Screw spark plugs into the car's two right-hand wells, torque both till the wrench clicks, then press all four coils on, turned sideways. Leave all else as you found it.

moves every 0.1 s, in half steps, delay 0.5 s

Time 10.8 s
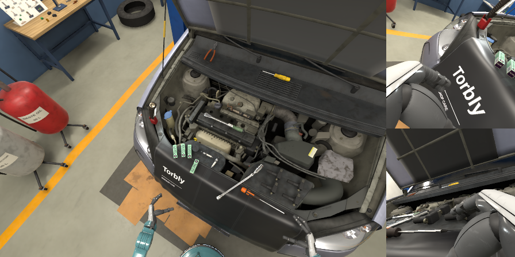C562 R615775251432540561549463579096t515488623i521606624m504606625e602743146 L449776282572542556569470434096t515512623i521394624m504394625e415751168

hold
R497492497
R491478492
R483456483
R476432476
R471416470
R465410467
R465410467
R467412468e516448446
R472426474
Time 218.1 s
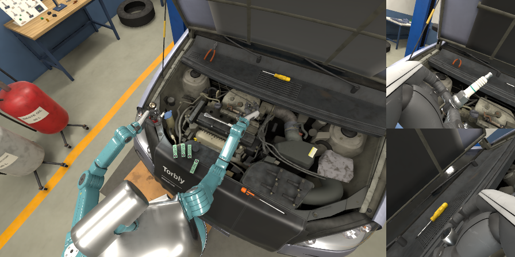C562 R582739423500509600600500500014t514526625i517567626m506543575e523759316 L450709382587546515513506401002t518466606i519443608m507455563e367717300

hold
R499500498t500505500
R495500497
R492498494
R488496489t499505499
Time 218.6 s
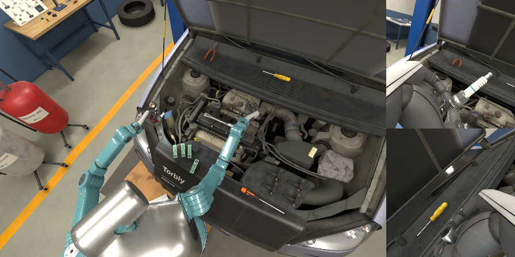C562 R582739423500509600600500500010t516529624i516565626m506544575e523759316 L450709382587546515513506401002t518466606i519443608m507455563e367717300

R488496486502500499500
R491494489m500499498
R495494494t499505498 Lt502493496
Rm500498498
R499496498
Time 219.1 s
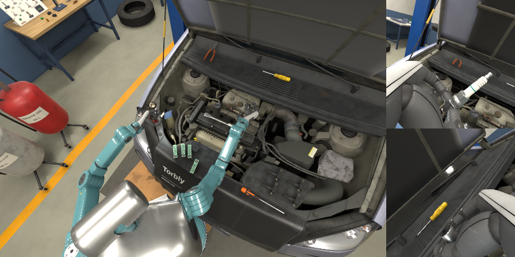C562 R581739423500509600600500500010t516530625i516565626m506544575e522759316 L450709382587546515513506401002t518466606i519443608m507455563e367717300

hold
hold
Rt500499500i500494500m500499500
hold
Rt500499500i500494499
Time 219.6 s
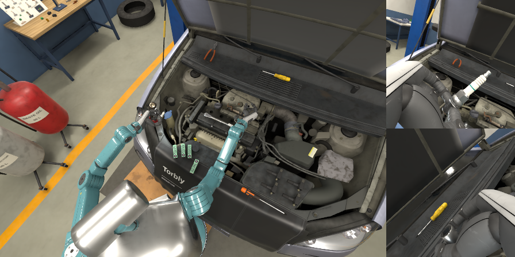C562 R579739421500508600600500500009t515531624i516565626m506544574e520761314 L450709382587546515513506401002t519466606i519443608m507455563e367717300

Ri500494499
Ri501495500
hold
Rt501501500i501496500
Rt501506499i500496498m500500499
Rt502518495i503485493m500500497
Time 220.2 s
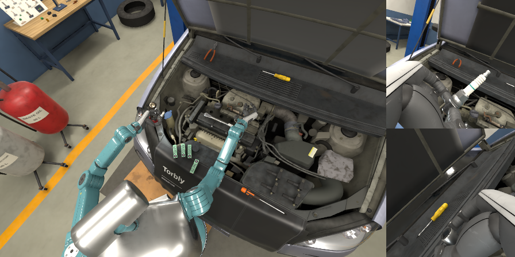C562 R579738421500508600600500500008t515528624i516560626m506544575e520761314 L450709382587546515513506401002t519466606i519443608m507455563e367717300

Rt504532487i506474484
Rt505539481i506470479m500500497
Rt504533484i504480486m500500497
Rt504532485i504484488m500500497
Rt505533483i505482486m500500497
